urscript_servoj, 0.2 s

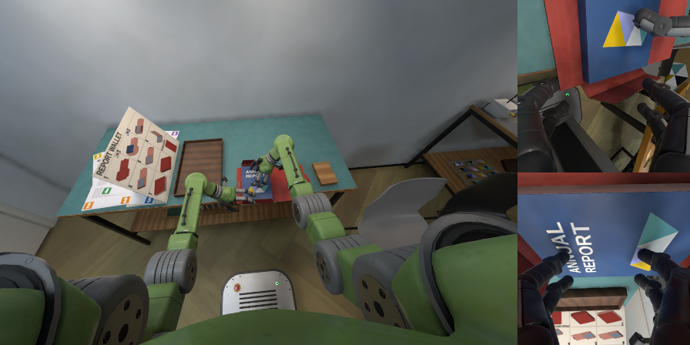R joints -5 21 30 40 64 -107 -141, 595 -30 40, -1 50 -87, -100 1 1, 84, tips 18 -50 147, 18 50 146, -18 50 147, -18 -51 146. L joints 0 -24 75 32 74 -103 116, 456 30 33, -2 -67 -74, -1 -74 67, 95, tips 19 55 147, 18 -56 146, -18 -55 147, -18 55 147. Torso joints 725. Base. Head -5 55. Camera 103 -6 781, 57 -5 -82, -9 -100 0
servoj([-0.0810, 0.3610, 0.5152, 0.6980, 1.1142, -1.8647, -2.4680]) # right
rq_move(86) # right
set_thumb([0.018, -0.050, 0.147]) # right
set_index([0.018, 0.050, 0.146]) # right
set_middle([-0.018, 0.050, 0.147]) # right
set_ring([-0.018, -0.051, 0.146]) # right
servoj([0.0006, -0.4221, 1.3003, 0.5535, 1.2965, -1.7954, 2.0221]) # left
rq_move(64) # left
set_thumb([0.019, 0.055, 0.147]) # left
set_index([0.018, -0.056, 0.146]) # left
set_middle([-0.018, -0.055, 0.147]) # left
set_ring([-0.018, 0.055, 0.147]) # left
set_torso([0.725])
set_base([0.000, 0.000, 0.0000])
set_head([-0.0878, 0.9592])

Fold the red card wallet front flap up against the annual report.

servoj([-0.0805, 0.3488, 0.5054, 0.7083, 1.1049, -1.8432, -2.4922]) # right
set_thumb([0.018, -0.051, 0.147]) # right
set_index([0.018, 0.050, 0.148]) # right
servoj([0.0010, -0.4414, 1.3391, 0.5601, 1.3088, -1.8209, 2.0514]) # left
rq_move(65) # left
set_index([0.018, -0.056, 0.147]) # left
set_head([-0.0895, 0.9590])
